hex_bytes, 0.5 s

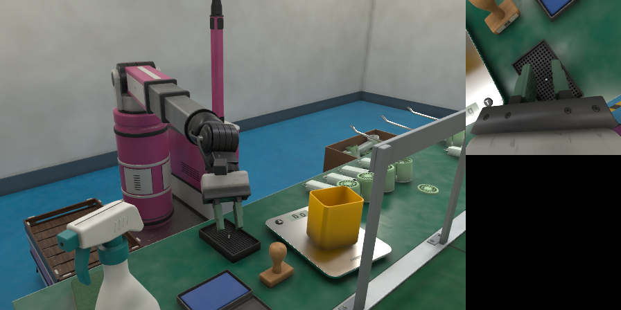R -7 429 673, 13 76 -64, -98 0 -19, 27. Camera 1230, 0 38 92, 100 0 0

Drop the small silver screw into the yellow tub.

7B97FF84F7FA81A7F8DA5
